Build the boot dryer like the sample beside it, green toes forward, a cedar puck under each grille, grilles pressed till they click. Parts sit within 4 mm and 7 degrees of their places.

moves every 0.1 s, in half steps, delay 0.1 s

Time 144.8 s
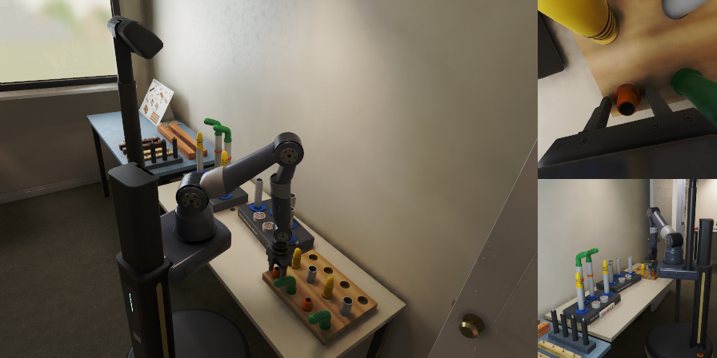C530 R531764511500600500560500420062e526622511

hold
hold
R498498499
hold
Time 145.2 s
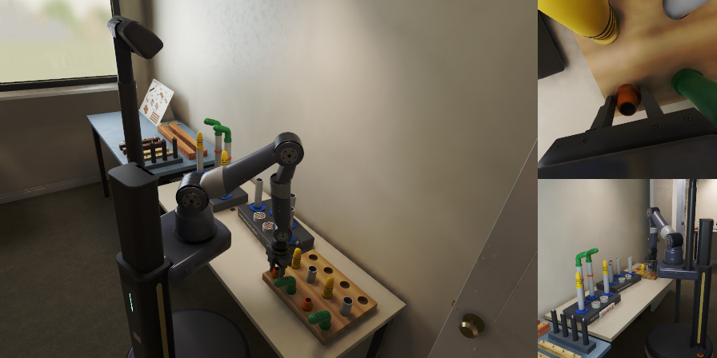C530 R531764511500600500560500420043e526622512

hold
R500482500
R500452500
R498430506
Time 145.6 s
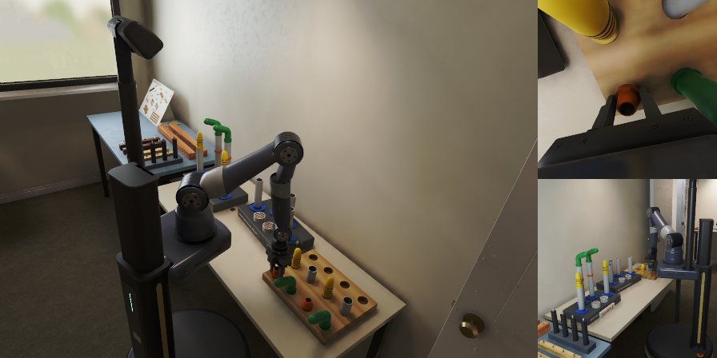C530 R531763511500600500560500420042e525620511

R494422516
R489424533500502500500
R483428559
R477436578500502500500
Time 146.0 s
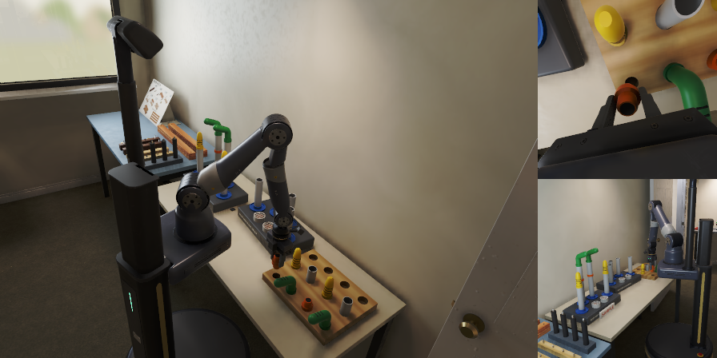C530 R529747515500600500560500420042e513605514

R474444589500502500500
R472452592500502500500
R474456597502502501500
R476460596502502501500
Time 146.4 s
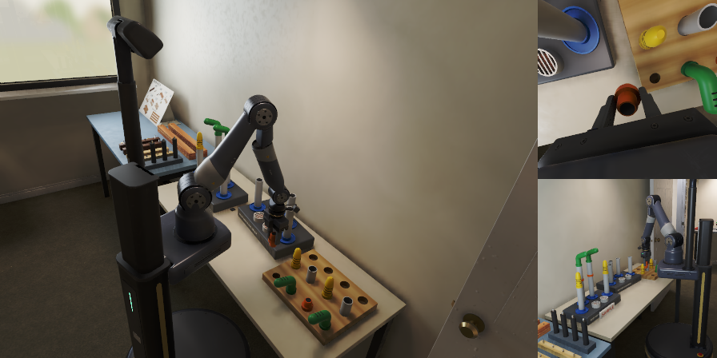C530 R524734534501600499558499419042e499595526

R482460599502504501500
R487458600
R495458600500502500500
R502460600500502500500
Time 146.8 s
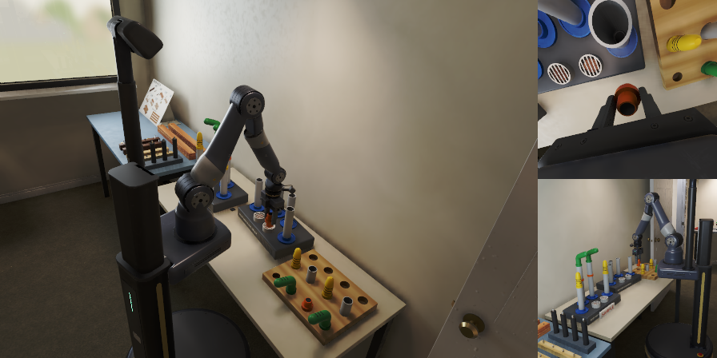C530 R520725556500600500557500417042e488591535

R509460599503502500500
R515458601503502500500
R520460598500502500500
R525460599500504500500
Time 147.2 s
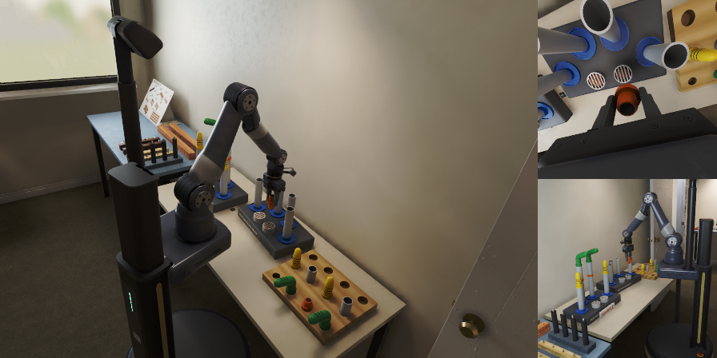C530 R522716578500600500555500417042e483591542

R530462596
R530464593
R527470588500502500500
R522482575
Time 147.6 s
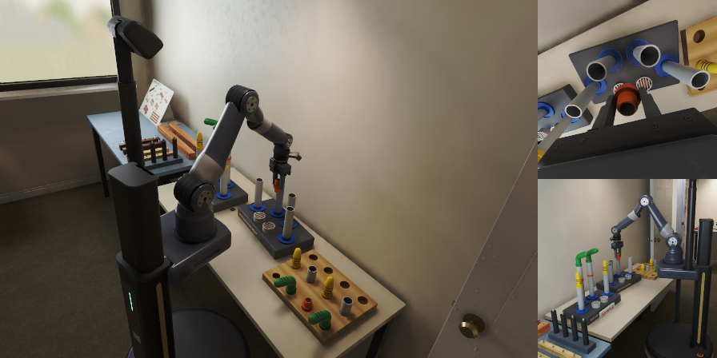C530 R528707600500600499554499416042e484596551

R518498556503502500500
R511504533
hold
R500500500
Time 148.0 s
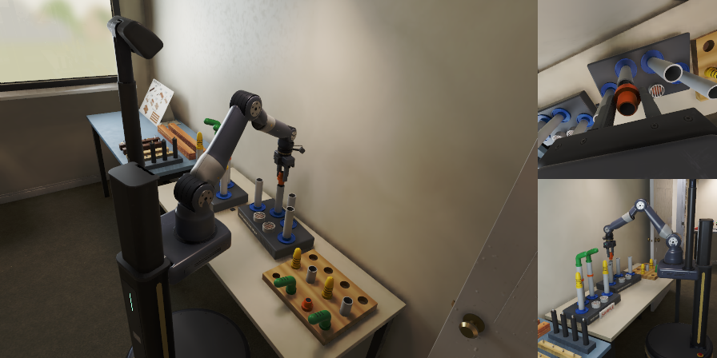C530 R532706613500600500552500415042e487602557

hold
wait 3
R498498496
hold
hold
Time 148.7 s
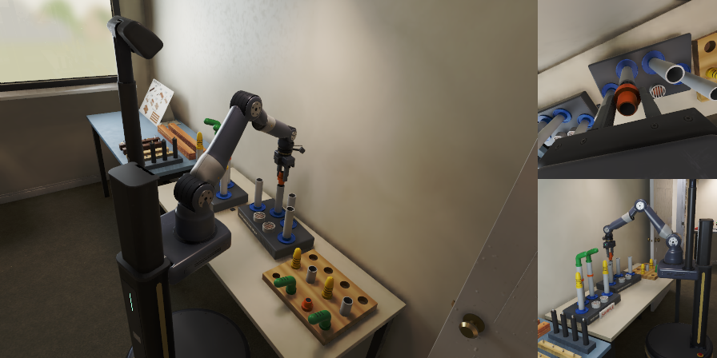C530 R532706613500600500552500415042e487602558

R500498497
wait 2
R497500500
R495504503
R497508503
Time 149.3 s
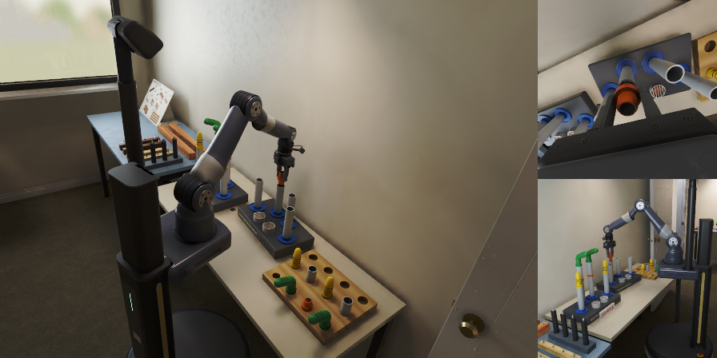C530 R532706613500600500552500415042e487602558

R499514502
R498518499
R500520497
R500522497
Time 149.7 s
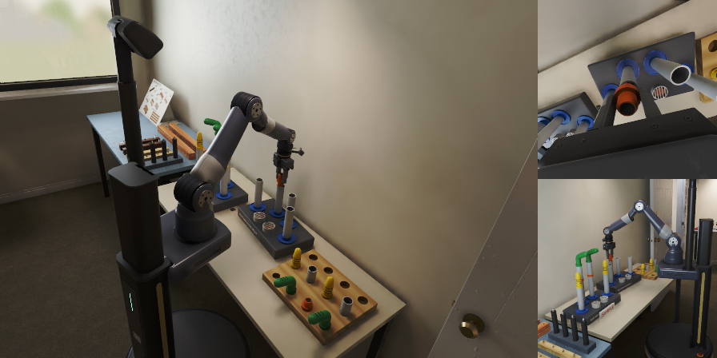C530 R531709614500600500552500415042e487604559

R500522497
R498520499
R498516496
R498508496
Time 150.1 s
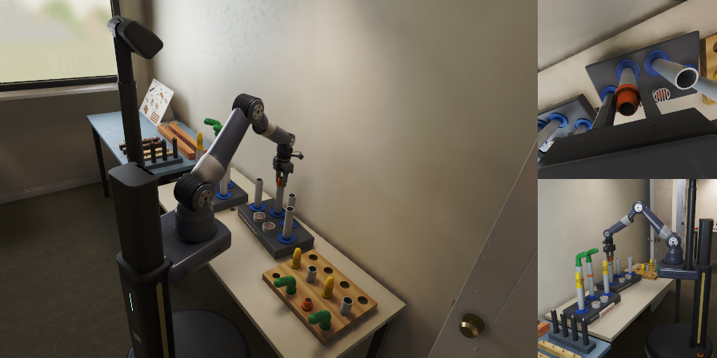C530 R531715614500600500552500415042e489606561

R498504499500500500500
hold
hold
R500498497
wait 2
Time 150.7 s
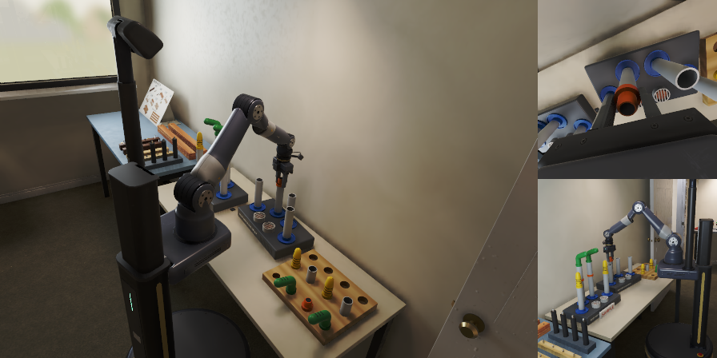C530 R532715614500600500552500415042e489606561

hold
R500498500500500500520
hold
hold
hold
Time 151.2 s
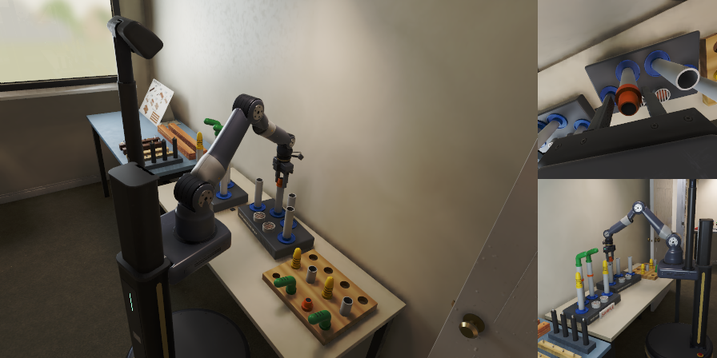C530 R532715614500600500552500415056e489606561

hold
R498476496
R498448496
R499432489
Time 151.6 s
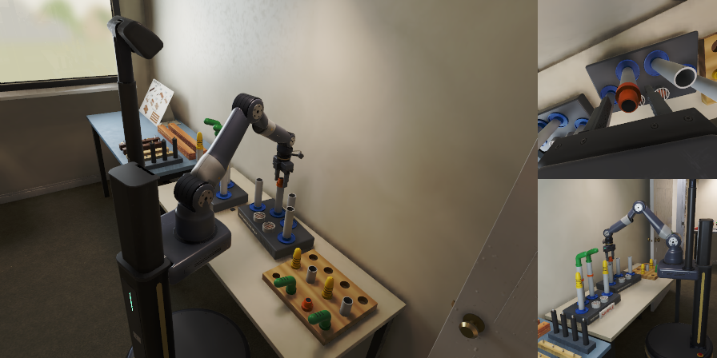C530 R531711614500600500552500415062e488605560

R500432476
R499452446500498500500
R500476415
R501500397500498500500
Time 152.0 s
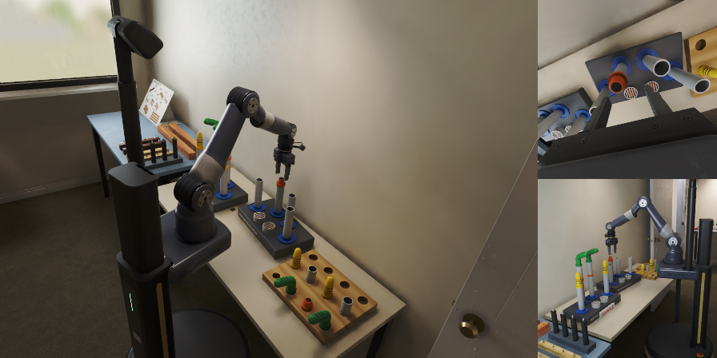C530 R531700606500600500553500415062e485598553

R499516392
R498524394
R498528397500498500500
R499530398
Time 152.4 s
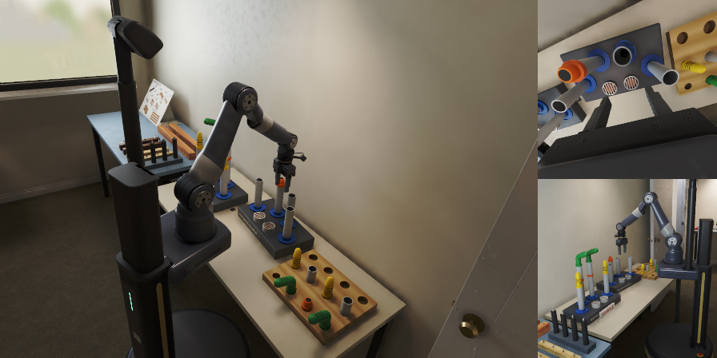C530 R531703583500600500554500416062e483591541

R501530397499498502500
R501530397
R502530398498498499500
R506530399498498499500
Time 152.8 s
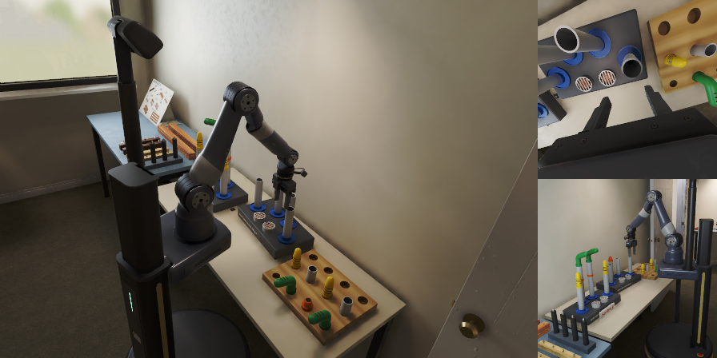C530 R531710560500600500555500417062e484588532

R512530399500498500500
R516530403500498500500
R521532401
R526532403498498499500
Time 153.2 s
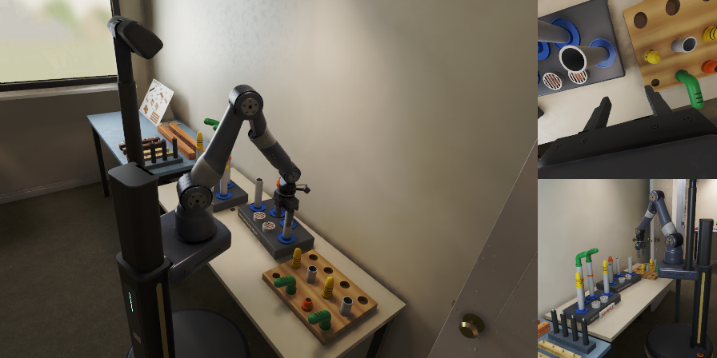C530 R534717538500600501557500418062e488589524

R529532403
R534530407499498502500
R538530405499498502500
R541532405498498499500
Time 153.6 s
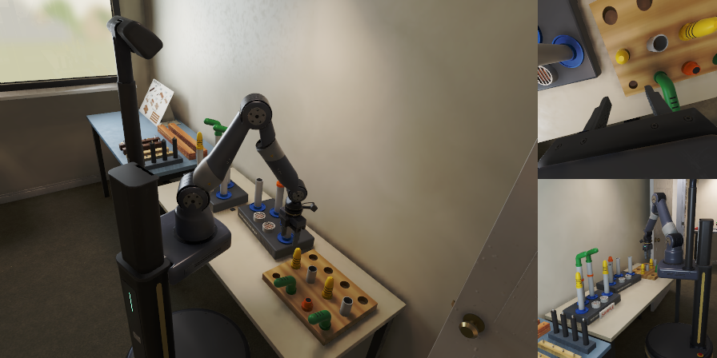C530 R540724517499600500558501418062e497592515

R541532408498498499500
R541532408
R541532411500498500500
R540538412
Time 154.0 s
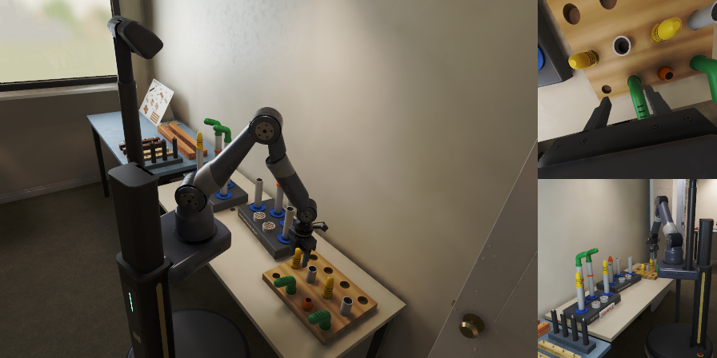C530 R549732496500600500559500419062e506599503

R538542414498498499500
R533548423498498499500
R527554439
R517554459
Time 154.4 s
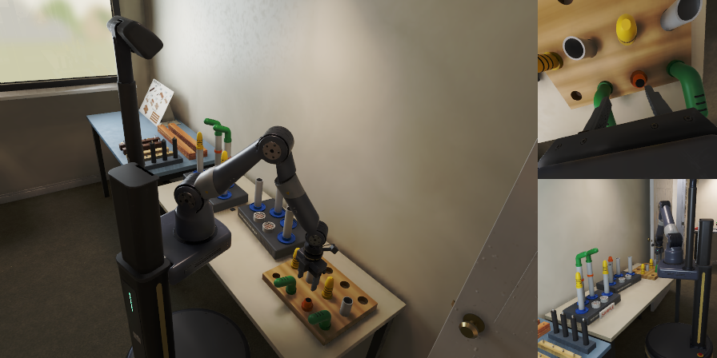C530 R556740480500600500560500420062e515609491

R509548478
R504530493498498499500
hold
hold
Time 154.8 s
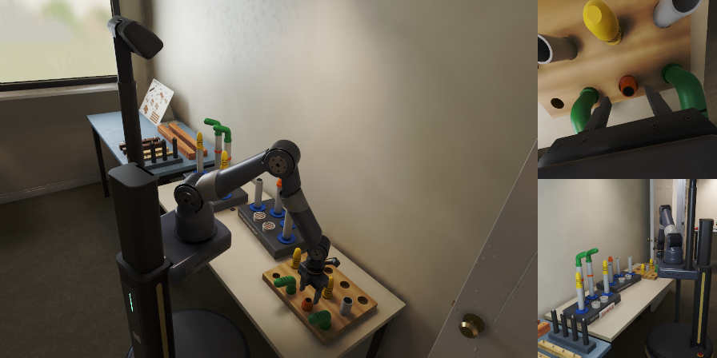C530 R559751474500600500561500421062e520618486

R499498502
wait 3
R497498503
hold
hold
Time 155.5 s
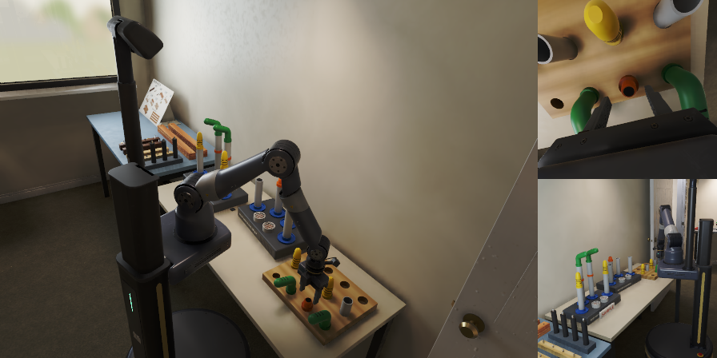C530 R559750474500600500561500421062e520618486

hold
R500534497
R502564494
R501566496
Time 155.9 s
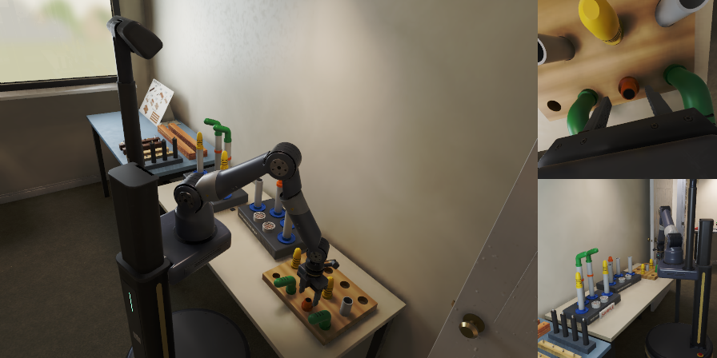C530 R559756474500600500561500421062e521620486

R498546499
R497524500
hold
hold
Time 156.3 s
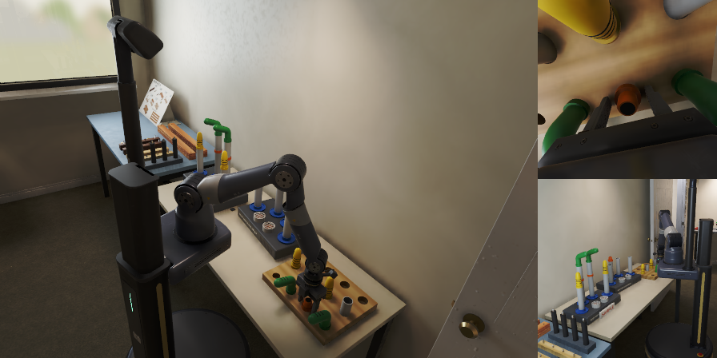C530 R559764473500600500561500421062e526629484

hold
R500500500500500500471
hold
hold
R499498502
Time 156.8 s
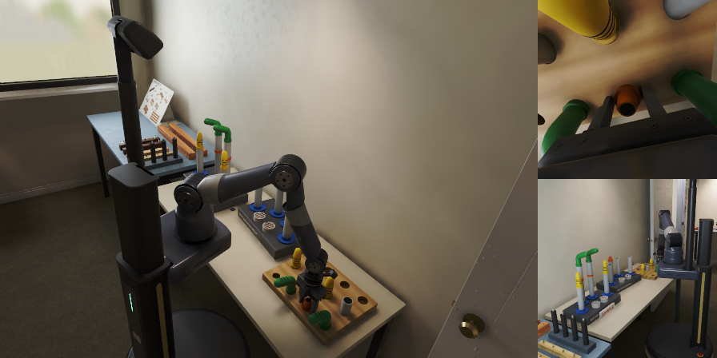C530 R559764473500600500561500421047e526629484

hold
hold
R500482500
R500454500
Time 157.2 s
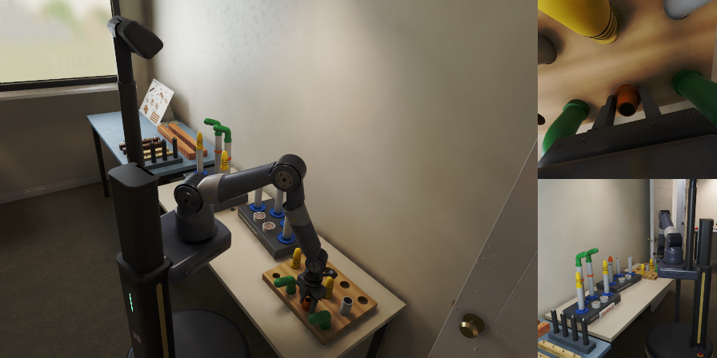C530 R559764473500600500561500421042e526629484

R499434504
R499426513500502500500
R503426532
R505432558500502500500
